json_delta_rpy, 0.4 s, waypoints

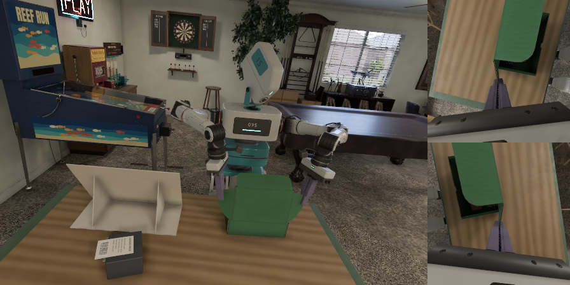R 594 -173 1003, 8 18 -98, 94 -33 2, 2. L 590 155 1003, 8 -18 -98, -94 -34 -2, 2. Base. Camera 1369 -258 1548, -92 4 -38, 1 100 9

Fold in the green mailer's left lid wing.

{"right": {"position": {"x": -39.7, "y": 30.4, "z": -10.0}, "rotation": {"roll": 3.6, "pitch": -2.4, "yaw": -43.1}, "grip": 0.00}, "left": {"position": {"x": -40.3, "y": -29.6, "z": -10.0}, "rotation": {"roll": -3.5, "pitch": -2.7, "yaw": 43.5}, "grip": 0.00}}
